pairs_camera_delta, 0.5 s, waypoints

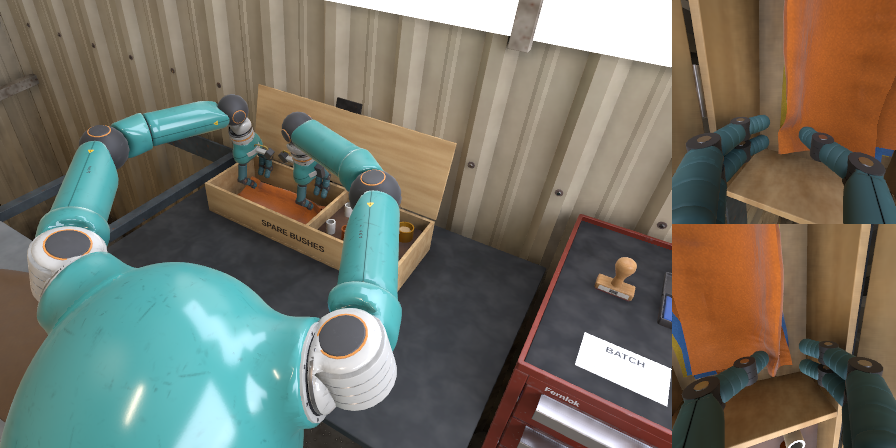R -55 -66 1246, 12 61 78, 52 -71 47, 30, tips 0 -24 145, 12 23 146, -12 23 146. L -212 -127 1326, 13 60 79, -52 72 -46, 29, tips 0 24 145, 12 -22 146, -12 -23 147. Base. Camera 789, 2 -78 -62

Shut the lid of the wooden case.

R: position x=+2 y=-1 z=+2 rotation rx=+1.3 ry=+0.6 rz=-0.6 grip=+1 thumb thumb_x=+0 thumb_y=+0 thumb_z=+0 index index_x=+0 index_y=+0 index_z=+0 middle middle_x=+0 middle_y=+0 middle_z=+0 | L: position x=+2 y=-2 z=+2 rotation rx=+1.8 ry=+0.8 rz=-1.0 grip=+1 thumb thumb_x=+0 thumb_y=+0 thumb_z=+0 index index_x=+0 index_y=+0 index_z=+0 middle middle_x=+0 middle_y=+0 middle_z=+0 | base forward=+0 left=+0 turn_left=+0.0
